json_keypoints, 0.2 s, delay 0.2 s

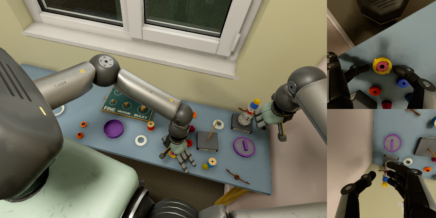R 578 -439 255, 35 -15 -93, -35 89 -28, 25, tips 0 -22 145, 23 20 147, 0 20 147, -23 20 147. L 419 -146 10, 0 -1 -100, 38 92 0, 49, tips 0 34 131, 23 -100 131, 0 -32 132, -23 -100 131. Camera 50 -213 874, 54 20 -82, 40 -91 5
{"right": {"points": [536.6, -421.4, 366.2, 586.3, -459.3, 261.3, 570.3, -419.1, 248.9], "thumb": [0.0, -22.3, 144.8], "index": [23.0, 20.4, 146.5], "middle": [0.0, 20.4, 146.5], "ring": [-23.0, 20.4, 146.5]}, "left": {"points": [418.9, -145.4, 129.5, 432.5, -114.1, 9.4, 406.1, -178.0, 9.7], "thumb": [0.0, 34.3, 130.7], "index": [23.0, -100.3, 131.3], "middle": [0.0, -32.5, 131.8], "ring": [-23.0, -100.2, 131.3]}}

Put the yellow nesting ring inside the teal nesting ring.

{"right": {"points": [536.5, -421.5, 366.1, 586.3, -459.7, 261.3, 570.1, -419.0, 248.7], "thumb": [0.0, -22.8, 145.0], "index": [23.0, 20.5, 146.5], "middle": [0.0, 20.5, 146.5], "ring": [-23.0, 20.6, 146.5]}, "left": {"points": [418.4, -144.7, 126.6, 432.2, -113.5, 6.4, 405.6, -177.6, 6.7], "thumb": [0.0, 33.8, 129.7], "index": [23.0, -103.3, 128.3], "middle": [0.0, -32.8, 131.8], "ring": [-23.0, -102.5, 129.2]}}
